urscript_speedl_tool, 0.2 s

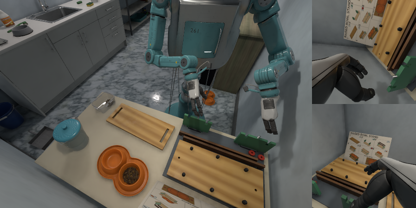R 216 551 458, 53 82 -23, -41 1 -91, 96, tips 15 -12 123, 21 106 124, 4 106 125. L 489 552 334, 52 82 -24, 41 0 91, 40, tips 15 -20 124, 21 -74 125, 4 -74 125. Base. Camera 787, -2 76 65, 100 3 0

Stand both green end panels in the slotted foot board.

speedl(in_tool([-0.053, 0.000, 0.075, 0.00, 0.00, 0.00]), a=5) # right
rq_move(0) # right
set_thumb([0.000, 0.000, 0.000]) # right
set_index([0.000, 0.000, 0.000]) # right
set_middle([0.000, 0.000, 0.000]) # right
speedl(in_tool([0.053, -0.001, 0.074, 0.00, 0.00, 0.00]), a=5) # left
rq_move(149) # left
set_thumb([0.000, 0.000, 0.000]) # left
set_index([0.000, 0.000, 0.000]) # left
set_middle([0.000, 0.000, 0.000]) # left
set_base([0.000, 0.000, 0.00])
